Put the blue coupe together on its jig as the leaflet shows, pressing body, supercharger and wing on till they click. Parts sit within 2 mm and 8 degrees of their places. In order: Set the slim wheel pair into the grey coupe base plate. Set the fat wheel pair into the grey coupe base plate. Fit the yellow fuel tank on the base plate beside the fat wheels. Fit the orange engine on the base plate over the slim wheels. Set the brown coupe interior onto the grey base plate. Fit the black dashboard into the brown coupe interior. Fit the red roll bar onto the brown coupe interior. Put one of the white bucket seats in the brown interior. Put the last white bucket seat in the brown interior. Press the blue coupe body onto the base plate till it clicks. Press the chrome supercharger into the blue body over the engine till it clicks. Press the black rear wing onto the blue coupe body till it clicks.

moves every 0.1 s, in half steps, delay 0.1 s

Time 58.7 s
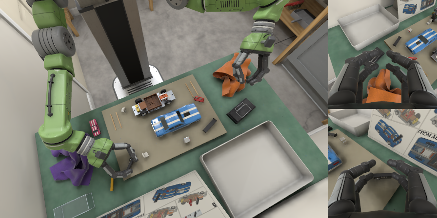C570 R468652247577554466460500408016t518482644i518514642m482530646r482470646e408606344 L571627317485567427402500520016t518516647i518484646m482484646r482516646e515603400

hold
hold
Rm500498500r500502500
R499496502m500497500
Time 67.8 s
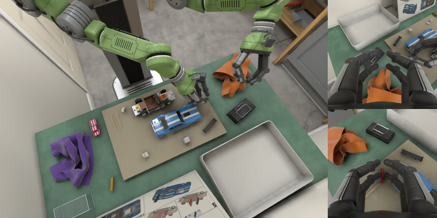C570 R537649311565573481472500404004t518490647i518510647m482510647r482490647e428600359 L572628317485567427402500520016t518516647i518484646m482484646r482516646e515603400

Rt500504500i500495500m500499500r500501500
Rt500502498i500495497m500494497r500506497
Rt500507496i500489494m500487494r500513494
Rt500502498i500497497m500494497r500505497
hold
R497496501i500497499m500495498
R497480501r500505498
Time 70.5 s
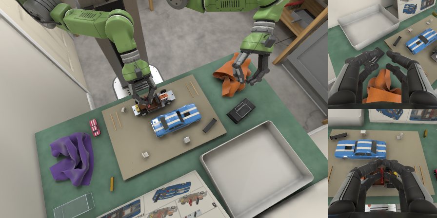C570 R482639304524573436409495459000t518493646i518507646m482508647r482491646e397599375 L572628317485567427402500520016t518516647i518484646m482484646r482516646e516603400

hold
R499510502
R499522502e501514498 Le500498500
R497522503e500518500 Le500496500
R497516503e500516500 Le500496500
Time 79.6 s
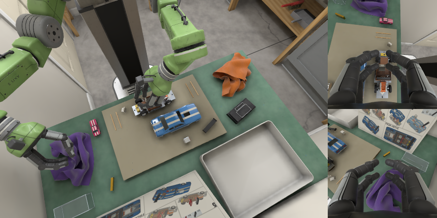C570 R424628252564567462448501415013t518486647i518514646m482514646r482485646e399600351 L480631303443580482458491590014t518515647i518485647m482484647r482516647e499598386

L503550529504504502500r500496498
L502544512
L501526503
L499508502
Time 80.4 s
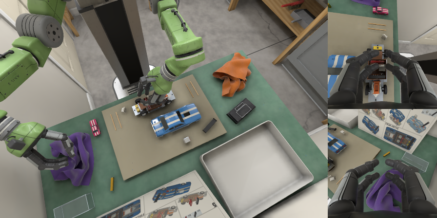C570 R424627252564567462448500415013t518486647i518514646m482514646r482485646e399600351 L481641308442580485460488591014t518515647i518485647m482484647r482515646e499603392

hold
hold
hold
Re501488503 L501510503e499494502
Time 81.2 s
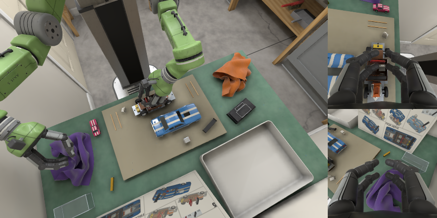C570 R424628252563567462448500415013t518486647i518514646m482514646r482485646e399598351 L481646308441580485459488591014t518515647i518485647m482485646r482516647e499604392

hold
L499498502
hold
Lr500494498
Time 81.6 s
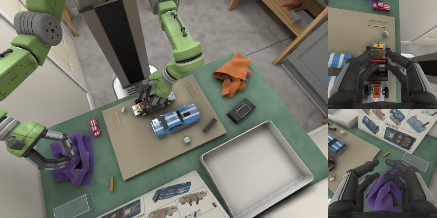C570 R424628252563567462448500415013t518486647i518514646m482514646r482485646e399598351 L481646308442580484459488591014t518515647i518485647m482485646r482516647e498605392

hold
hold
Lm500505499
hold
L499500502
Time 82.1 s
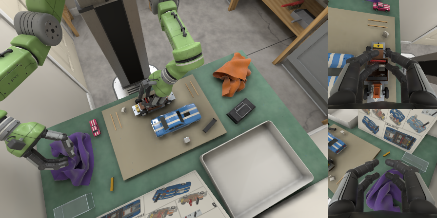C570 R424628252563567462448500415013t518486647i518514646m482514646r482485646e399598351 L481646308442580484459488591014t518515647i518485647m482485647r482515647e498605392

hold
hold
hold
Lt500505500i500496500m500501498r500499498
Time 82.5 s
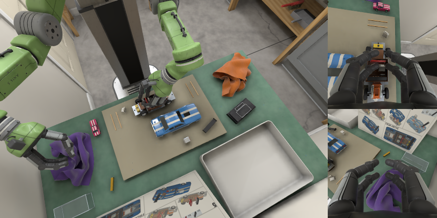C570 R424628252563567462448500415013t518486647i518514646m482514646r482485646e399598351 L481647308442580484459488591014t518515647i518485647m482485647r482515647e498605392

Lm500500498r500500498
Li500496500m500499498r500501498
Lm500499499r500501499
Lm500499500r500501500
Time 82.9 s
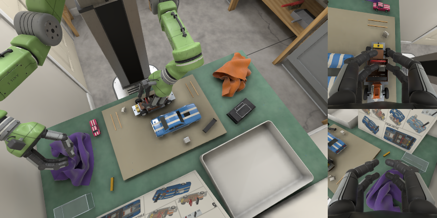C570 R424628252563567462448500415013t518486647i518514646m482514646r482485646e399598351 L481647308442580484459488591022t518520647i518481647m482483645r482516645e498605392

Lm500498501r500502501
Lr500503502
Lm500498501
hold
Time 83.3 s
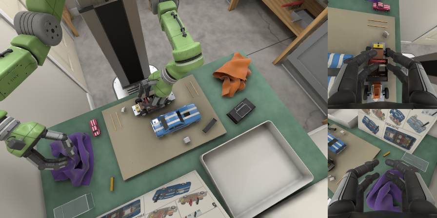C570 R424628252563567462448500415013t518486647i518514646m482514646r482485646e399598351 L481647308442580484459488591023t518520647i518480647m482482646r482519646e498605392

hold
hold
L501478503
L499456502498504499500t500501500i500499500m500498500r500501500
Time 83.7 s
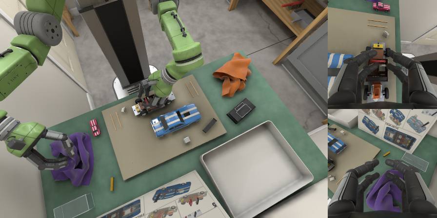C570 R424628252563567462448500415013t518486647i518514646m482514646r482485646e399598351 L481645308441580484459488591023t518520647i518480647m482481646r482519647e498604392

L496446500490520489500
L490450498480536481500t500502500i500498500r500502500
L487470499474546474500
L486492498471550470500
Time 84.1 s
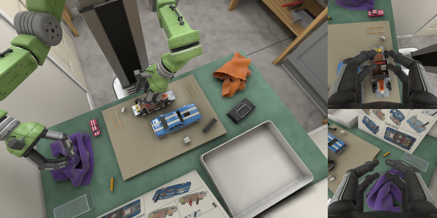C570 R424627252563567462448500415013t518486647i518514646m482514646r482485646e399598351 L479636308447584486476501597026t518521647i518479647m482479646r482521647e498601391

L486500498473554471500
L486502498476556470500
L486502498476556470500
L486504498480558472500
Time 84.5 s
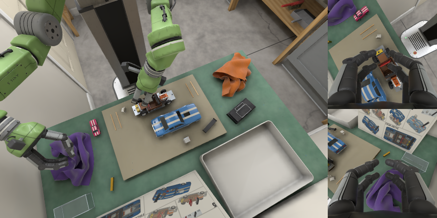C570 R424628252563567462448500415013t518486647i518514646m482514646r482485646e399598351 L477636307462592487519521596027t518522647i518478647m482479646r482521647e496602388

L487502499482558471500
L486502498484558471500
L486502498487560470500
L486504498489562471500
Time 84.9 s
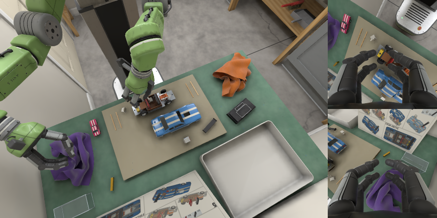C570 R424628252563567462448500415013t518486647i518514646m482514646r482485646e399598351 L474637306477597489563523574027t518522647i518478647m482479646r482521647e492604386

L486502498492560473500
L486502498495560472500
L485504500497562472500
L487504501499562473500e479496489
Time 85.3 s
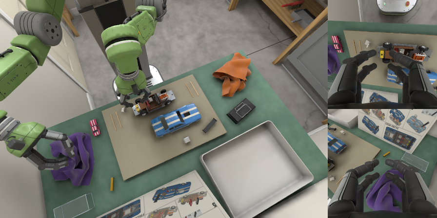C570 R424628252563567462448500415013t518486647i518514646m482514646r482485646e399598351 L471638305494599490593509536027t518522647i518478647m482479646r482521647e488605382

Re500506500 L487502499501560472500e479486489
L486502498503560473500e479488489
L486504498507562473500e479490484
Re501500498 L486504498511562474500e478482486
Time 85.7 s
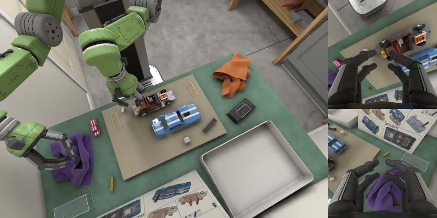C570 R424627252563567461448500415013t518486647i518514646m482514646r482485646e399599351 L468639304510599492599489490027t518522647i518478647m482479646r482522647e484603380

Re501504498 L485504500514562473500e477480488
L487504501516560474500
L487504499517560475500
L486504498519560476500
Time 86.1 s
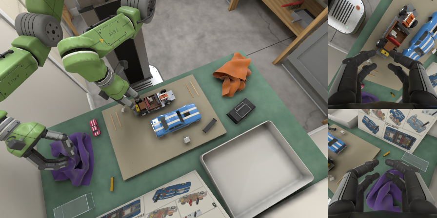C570 R424628252564567462448501415013t518486647i518514646m482514646r482485646e399599351 L466641303527596495580475445027t518522647i518478647m482479646r482522647e479600376

L486502498521558476500
L487504499524556475500
L487504499526556474500
L486504498528556475500
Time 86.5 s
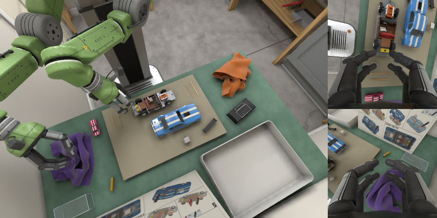C570 R424628252563567462448500415013t518486647i518514646m482514646r482485646e399599351 L463641303542591496543476413027t518522647i518478647m482479646r482522647e473600372

L485504500531554479500
L487504501531550479500
L491502500523538482500
L495500502516526487500
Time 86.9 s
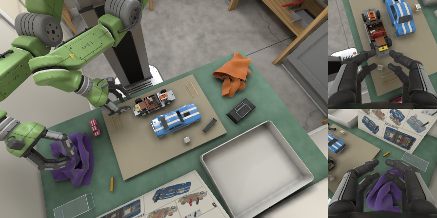C570 R424628252563567462448500415013t518486647i518514646m482514646r482485646e399599351 L460642302556583497503495400027t518522647i518478647m482479646r482522647e467599369

L499500502509514495500
hold
L501498503
hold
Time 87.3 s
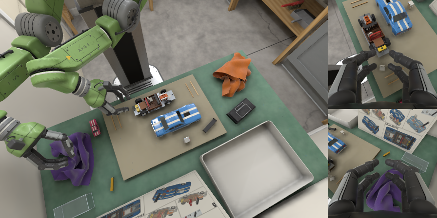C570 R424628252564567462448500415013t518486647i518514646m482514646r482485646e399599351 L460642302559581497494500400027t518522647i518478647m482479646r482522647e465600368

hold
L499518502500506500500
L500536500500510500500e503524508
L502542501e503516508
L501538503e502508505
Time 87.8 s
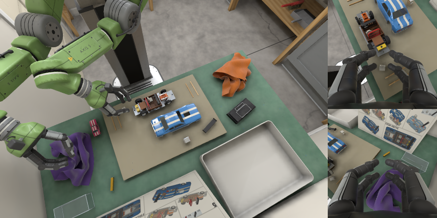C570 R424628252564567462448501415013t518486647i518514646m482514646r482485646e399599351 L459647301559581495490501400027t518522647i518478647m482479646r482522647e465603369

L501522503e501504503
Le501502503
hold
Lt500496500i500503500m500502500r500496500
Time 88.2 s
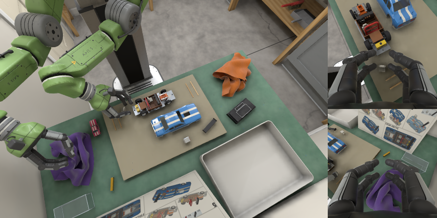C570 R424628252564567462448500415013t518486647i518514646m482514646r482485646e399599351 L460652301559581494490500401027t518522647i518478647m482479646r482522647e465604369

Lt500494500i500506500m500505500r500494500
Lt500494500
Lt500499500i500502500m500502500r500499500
Lt500495498i500506498m500506498r500493498
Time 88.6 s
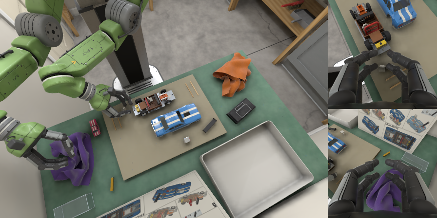C570 R424628252564567462448500415013t518486647i518514646m482514646r482485646e399599351 L460652301558581494490500401016t518516647i518483647m482483646r482517647e465604369

Lt500499500i500502500m500502500r500498500
Li500501500r500499500
hold
Lm500502500
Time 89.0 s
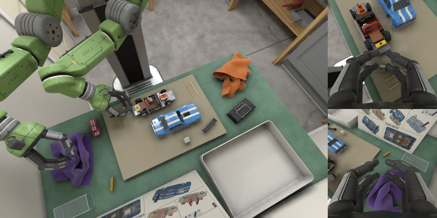C570 R424628252564567462448500415013t518486647i518514646m482514646r482485646e399599351 L460652301558581494490500401013t518515647i518486646m482484647r482516647e465604369

L501496503r500498499
L501482503497496503500m500503500
L504470502493490506500
L510472502484476511500
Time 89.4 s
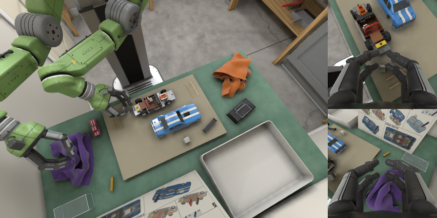C570 R424628252564567462448501415013t518486647i518514646m482514646r482485646e399599351 L459650301558581494491499400013t518515647i518485646m482484647r482516647e465603370

L514484504477460518500m500503499
L516488503473450523500
L517488501472446525500r500497499
L517488501474444526500
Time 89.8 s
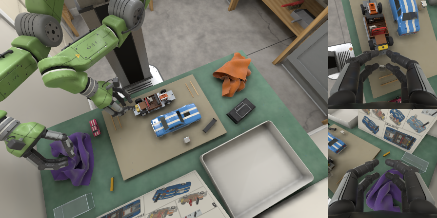C570 R424628252564567462448501415013t518486647i518514646m482514646r482485646e399599351 L462646301547588495524482405013t518515647i518485646m482485647r482516647e471601371

L516488503476444525500m500503499
L516488503476444525500
L517490501479442524500m500503498r500496499
L519490502483442525500
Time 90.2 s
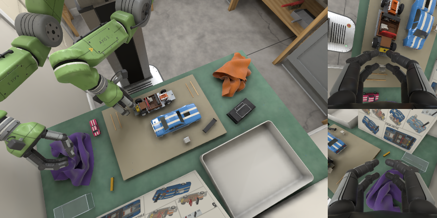C570 R424628252564567462448501415013t518486647i518514646m482514646r482485646e399599351 L464644301534594495560474424013t518515647i518485646m482485647r482516647e475600373

L517488501485442524500
L516488503490440524500
L516488503492440525500r500496499
L517490501493440525500
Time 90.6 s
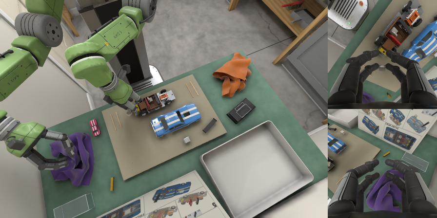C570 R424628252564567462448501415013t518486647i518514646m482514646r482485646e399599351 L468642301518598495590482461013t518515647i518485646m482485646r482516647e481597375

L519490502496438524500m500504499
L518490503499438523500
L516490503500440524500
L517490501503440523500r500496498
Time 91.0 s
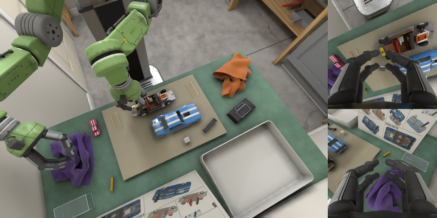C570 R424628252564567462448501415013t518486647i518514646m482514646r482485646e399599351 L471640301502600496600499507013t518515647i518485646m482485646r482516647e486594377

L517488501505438524500r500495498
L516490503508440523500
L518490503509440524500m500504499e518494503
L519490502511440524500e520506500
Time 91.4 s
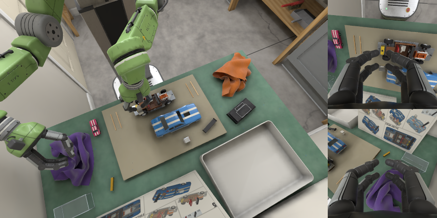C570 R424628252564567462448501415013t518486647i518514646m482514646r482485646e399599351 L474638301485599497585514551013t518515647i518485646m482484646r482515646e490591378

L517490501514440523500m500505499e518504499
L516490503518442523500e519502497
L516490503520444524500m500505499e518496499
L516492503523444523500e519498497
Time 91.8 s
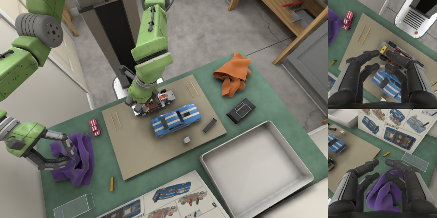C570 R424627252564567462448500415013t518486647i518514646m482514646r482485646e399600351 L477636301469595497551519584013t518515647i518485646m482484647r482515646e494592378

L517490501525444524500r500495499e518496493
L516492503527444523500e518498493
L516490503529446523500e518496493
L516492503532448522500
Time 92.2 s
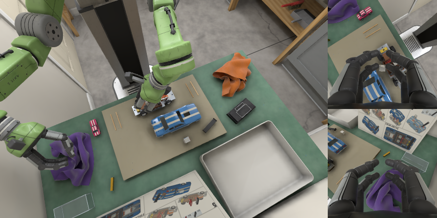C570 R424627252564567462448500415013t518486647i518514646m482514646r482485646e399599351 L480634300454589498508507599013t518515647i518485646m482485647r482515647e498591378

L517494501534448523500m500505498
L516508503532452521500e518498495
L514524502529458519500m500506498e515512496
L507538503519474512500
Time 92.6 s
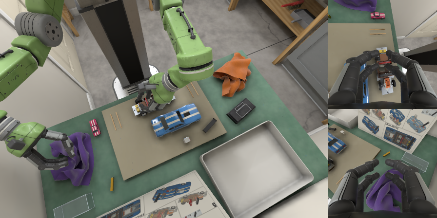C570 R424628252564567462448500415013t518486647i518514646m482514646r482485646e399599351 L483634300441580498471481594013t518515647i518485646m482485647r482515647e502589377

L504540502507490505500
L501526503r500495498
hold
hold
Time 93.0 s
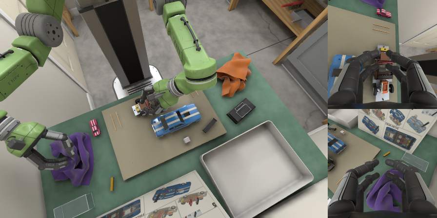C570 R424628252563567462448500415013t518486647i518514646m482514646r482485646e399599351 L484641300436577498462470588013t518515647i518485646m482485647r482515647e503592376

hold
Lr500494498
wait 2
L501510503
L501522503500498500500
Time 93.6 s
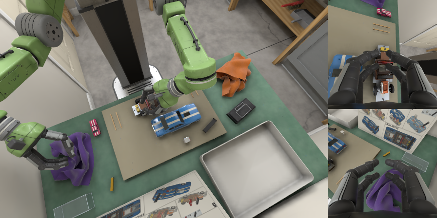C570 R424628252563567462448500415013t518486647i518514646m482514646r482485646e399599351 L484641300436577498462471588013t518515647i518485646m482485647r482515647e503593377

L499522502
L501518503
L501508503
hold
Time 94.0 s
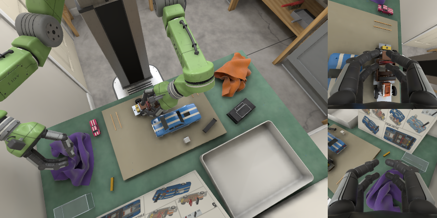C570 R424628252563567462448500415013t518486647i518514646m482514646r482485646e399599351 L484646300436577497461471587013t518515647i518485646m482485647r482515647e503595377

hold
Lm500506498r500494497
L499500502
hold
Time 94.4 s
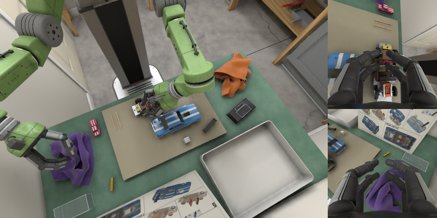C570 R424628252564567462448500415013t518486647i518514646m482514646r482485646e399599351 L484646300436577497461471587013t518515647i518485646m482485647r482515647e503595377

Lr500494498
hold
Lt500503500i500497500m500503498r500497499
Lt500504500i500495500m500501498r500499499
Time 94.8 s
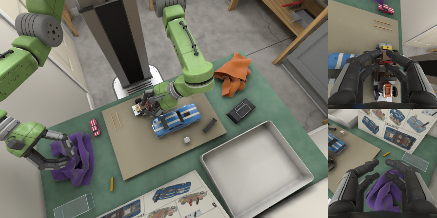C570 R424628252563567462448500415013t518486647i518514646m482514646r482485646e399599351 L484646300436577497461471587013t518515647i518485646m482485647r482515646e503595377

Lm500500498r500500499
Lm500499499r500500499
Lr500501499
Lm500499500r500501500
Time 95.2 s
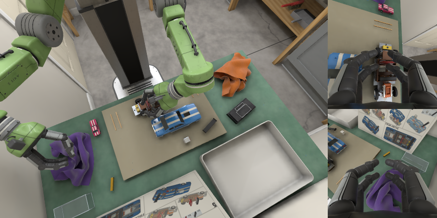C570 R424628252564567462448500415013t518486647i518514646m482514646r482485646e399599351 L484646300436577497461471587022t518519647i518481647m482484645r482516646e503595377

Lm500498500r500502500
Lm500498501r500502501
Lm500498501r500502501
hold
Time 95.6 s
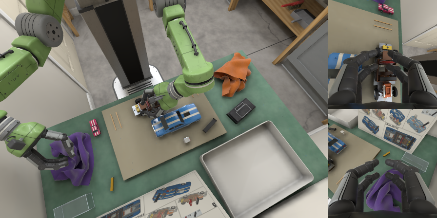C570 R424628252564567462448500415013t518486647i518514646m482514646r482485646e399599351 L484646300436577497461471587022t518519647i518481647m482482645r482518646e503595377

hold
L501490503
L501482503
L501480503
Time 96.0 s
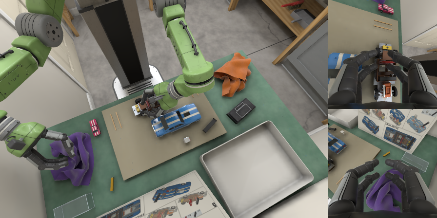C570 R424628252564567462448500415013t518486647i518514646m482514646r482485646e399599351 L484645300436577497461471587022t518519647i518481647m482481646r482519646e503595377

L498480504
L498480504
L501482503
L501488503
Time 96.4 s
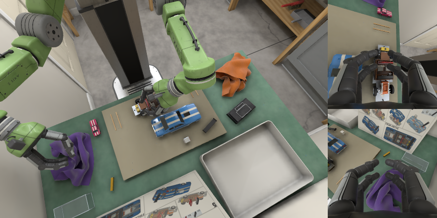C570 R424628252564567462448500415013t518486647i518514646m482514646r482485646e399599351 L484641300436577497461471587022t518519647i518481647m482481646r482519646e503593377

hold
hold
hold
hold
L504480500499500497500
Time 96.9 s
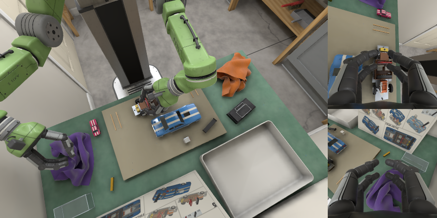C570 R424628252563567462448500415013t518486647i518514646m482514646r482485646e399599351 L484640301436577497461471587022t518519647i518481647m482481646r482519646e503592377

L512464497499500493500t500503499i500498500m500497500r500503500
L528474490496502485500t500508499i500492500m500492500r500508500
L542494483494504478500t500502500i500498500m500498500r500503500
L548502479494504473500t500505500i500494500m500494500r500506500
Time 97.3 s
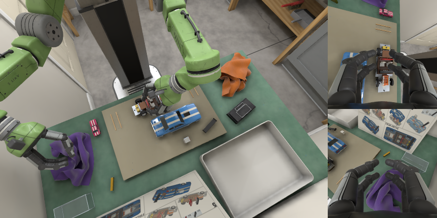C570 R424627252564567462448500415013t518486647i518514646m482514646r482485646e399599351 L488636299443582496460476588031t518524646i518477647m482476646r482523646e503589376

L550506480494504473500
L550508480492504473500t500509500i500491500m500491500r500509500
L549508482492504473500t500513500i500487500m500488500r500513500
L547506481492504473500t500516500i500484500m500484500r500516500
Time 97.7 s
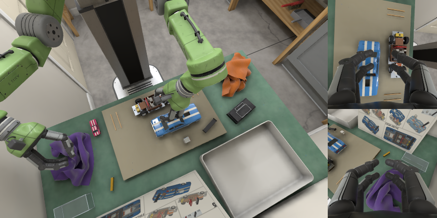C570 R424628252563567462448500415013t518486647i518514646m482514646r482485646e399599351 L499638294459591494459488590044t518530646i518470647m482470646r482530646e505589372

L547508481494502473500t500517500i500482500m500482500r500518500
L537514485494502478500t500513500i500486500m500485500r500514500
L524520491496502485500t500508500m500491500
L512516497498500490500
